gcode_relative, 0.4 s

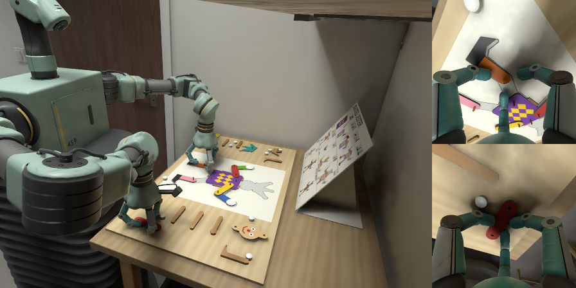R 339 -96 12, 0 0 -100, -21 -98 0, 26, tips 0 -25 133, 15 11 132, -15 11 132. L 410 262 18, -1 1 -100, 44 90 0, 48, tips 0 32 133, 27 -16 132, -27 -16 133. Base. Camera 639 -608 547, -19 88 -44, 97 23 4

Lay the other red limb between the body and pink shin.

T1 G91 G1 X6.0 Y17.2 Z28.5 A0.0 B0.1 C1.7 S11.4
T2 G91 G1 X-6.8 Y57.3 Z29.9 A-0.1 B-0.3 C-14.9 S47.8
